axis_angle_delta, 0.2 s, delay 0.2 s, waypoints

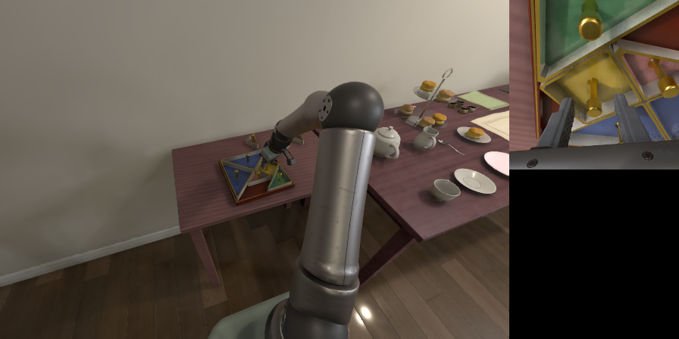R 615 -147 56, 33 12 -94, -35 94 0, 42. Camera 10 123 669, 67 -23 -70, -33 -94 0

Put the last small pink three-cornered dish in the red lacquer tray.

position: 0.2 0.0 1.3; rotation: -0.02 -0.09 -1.00 0.5; gripper: 4.2
